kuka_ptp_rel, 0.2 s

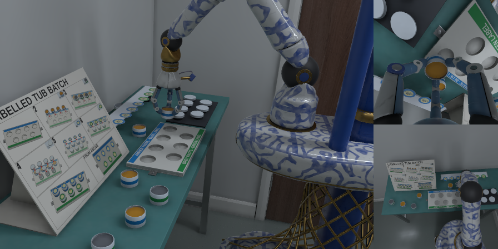R joints -8 31 -20 111 16 40 -118, 488 -62 79, 1 0 -100, -12 99 0, 42, tips 0 -28 146, 25 15 146, -26 15 146. Torso joints 501. Base. Camera 216 1181 578, 15 -91 -40, -98 -18 6

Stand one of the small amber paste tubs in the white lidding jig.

PTP_REL {A1 -2.03, A2 -1.61, A3 0.17, A4 2.81, A5 -0.45, A6 -1.35, A7 2.05}
GRIP(26.8)
SET_thumb({thumb_x 0.0, thumb_y -1.3, thumb_z 0.5})
SET_index({index_x 1.0, index_y 0.5, index_z 0.5})
SET_middle({middle_x -1.0, middle_y 0.5, middle_z 1.0})
